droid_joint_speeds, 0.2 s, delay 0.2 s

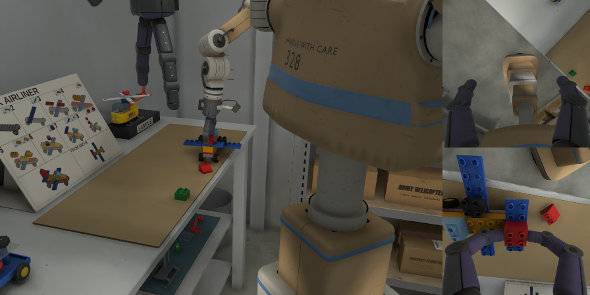R joints 88 121 -123 132 -56 -25 38, 92 -508 873, 9 -6 -99, 57 82 0, 26, tips 0 -22 129, 0 20 129. L joints 142 -13 -133 71 -51 65 -93, 407 46 1195, 0 0 -100, 0 -100 0, 126, tips 0 75 146, 0 -74 147. Torso joints 568. Base. Camera 564 601 1326, -39 -84 -36, -91 42 0

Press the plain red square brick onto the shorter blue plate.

[-0.02, 0.02, 0.05, 0.02, -0.03, 0.02, 0.01, 0.91, 0.000, 0.000, 0.000, 0.000, 0.000, 0.000, 0.00, -0.01, -0.01, -0.01, 0.00, 0.01, 0.00, 0.00, 0.000, 0.000, 0.000, 0.000, 0.000, 0.000, -0.001, 0.000, 0.000, 0.00]
